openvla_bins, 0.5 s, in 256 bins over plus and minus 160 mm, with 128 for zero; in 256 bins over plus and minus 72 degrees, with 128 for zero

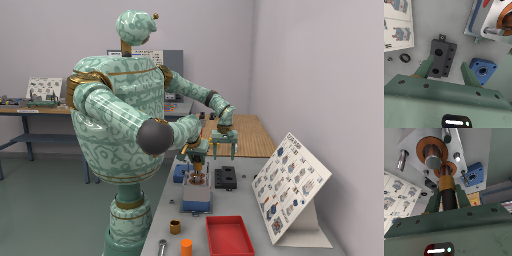R 24 135 1115, 17 67 72, -94 -10 32, 36. L 142 130 1223, 0 96 29, -100 -2 7, 66. Base. Camera 621, 0 -96 -28

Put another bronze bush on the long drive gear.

128 154 136 128 128 128 61 128 128 128 128 128 128 153 128 128 128
